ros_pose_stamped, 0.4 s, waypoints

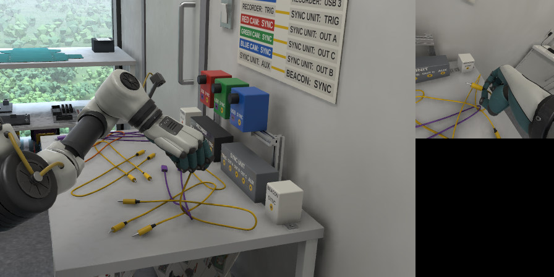R 366 -487 115, 32 -16 -94, -6 -99 14, 0, tips 17 38 106, 19 52 108, 7 45 63, -10 42 56, -22 42 51. Base. Camera -469 -888 494, 87 39 -31, 42 -91 3
pose: {position: {x: 0.3659, y: -0.4867, z: 0.1149}, orientation: {x: 0.984, y: -0.019, z: 0.162, w: 0.076}}
gripper: {position: 0.0000}
thumb: {thumb_x: 0.0170, thumb_y: 0.0379, thumb_z: 0.1057}
index: {index_x: 0.0193, index_y: 0.0524, index_z: 0.1075}
middle: {middle_x: 0.0066, middle_y: 0.0454, middle_z: 0.0629}
ring: {ring_x: -0.0104, ring_y: 0.0424, ring_z: 0.0562}
little: {little_x: -0.0219, little_y: 0.0416, little_z: 0.0513}
base: {forward: 0.0000, left: 0.0000, turn_left: 0.000}

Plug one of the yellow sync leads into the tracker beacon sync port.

pose: {position: {x: 0.3827, y: -0.5474, z: 0.0549}, orientation: {x: 0.932, y: -0.302, z: 0.178, w: 0.097}}
thumb: {thumb_x: 0.0192, thumb_y: 0.0517, thumb_z: 0.0977}
index: {index_x: 0.0213, index_y: 0.0398, index_z: 0.0995}
ring: {ring_x: -0.0106, ring_y: 0.0426, ring_z: 0.0558}
little: {little_x: -0.0215, little_y: 0.0416, little_z: 0.0513}
base: {forward: 0.0001, left: 0.0000, turn_left: 0.000}
